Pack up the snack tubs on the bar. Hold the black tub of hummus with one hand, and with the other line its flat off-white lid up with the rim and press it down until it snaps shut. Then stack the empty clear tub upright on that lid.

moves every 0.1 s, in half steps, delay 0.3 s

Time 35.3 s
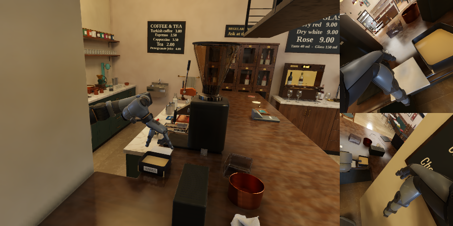C517 R381504467500600500553500415096t517487622i529606623m506607625r482607621e305520486 L492611474505600499401505514076t517515621i530386620m506459606r488461604e460575568

L500520500
L500514500
L500508500
hold
L498500501
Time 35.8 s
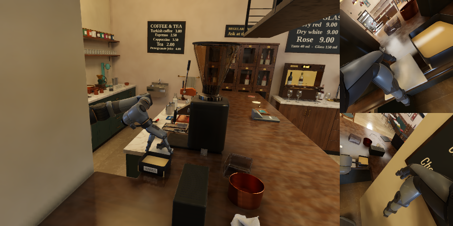C517 R381504467500600500553500415096t517487622i529606624m506607625r482607621e305520486 L492618474506600499401506514075t517515621i530387620m506461605r488464601e460577569

hold
hold
Li499507503
Li499505502
Li499505502
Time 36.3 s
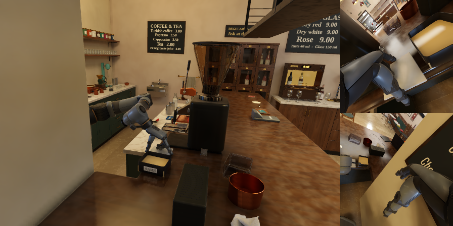C517 R381504467500600500553500415096t517487622i529606624m506607625r482607621e305520486 L492618474506600499401506514075t517515621i530387620m506461605r488464601e460577569

hold
Li500498499
Lt500499501
Lt501498501
Lt501497501
